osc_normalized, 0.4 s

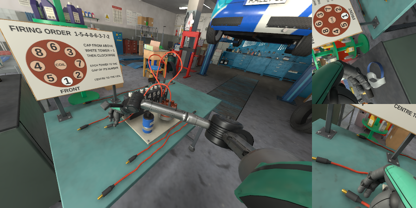R 620 -92 842, 6 26 -96, 99 10 9, 23, tips 15 28 124, 24 67 125, 6 66 126, -10 41 66, -22 39 60. L 470 369 1145, 35 68 -64, -75 61 25, 24, tips 15 -27 124, 24 -66 125, 7 -66 125, -10 -40 66, -21 -39 60. Base. Head -30 22. Camera 178 -46 1236, 70 -46 -54, -49 -87 11

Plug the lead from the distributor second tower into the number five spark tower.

[0.074, 0.048, -0.037, -0.222, -0.014, -0.249, 0.51, 0.000, 0.000, 0.000, 0.000, 0.000, 0.000, 0.000, 0.000, 0.000, 0.000, 0.000, 0.000, 0.000, 0.000, 0.000, 0.000, 0.000, 0.000, 0.000, 0.000, 0.000, 0.51, 0.000, 0.000, 0.000, 0.000, 0.000, 0.000, 0.000, 0.000, 0.000, 0.000, 0.000, 0.000, 0.000, 0.000, 0.000, 0.000, 0.000, 0.000, 0.000, 0.000]
